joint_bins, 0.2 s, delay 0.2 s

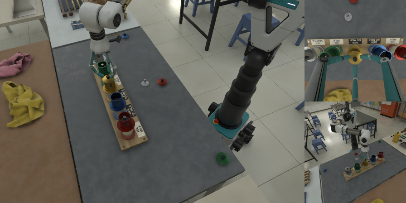R joints 105 54 -111 78 100 -83 -14, 642 -460 191, 0 0 -100, 81 59 0, 35, tips 0 -25 199, 21 12 200, -21 12 199. Torso joints 402. Base. Camera 998 184 860, -44 -44 -78, -69 73 -2

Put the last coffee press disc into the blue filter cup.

132 149 123 166 120 131 146 58 128 128 128 128 128 128 128 128 128 128 128 128 128
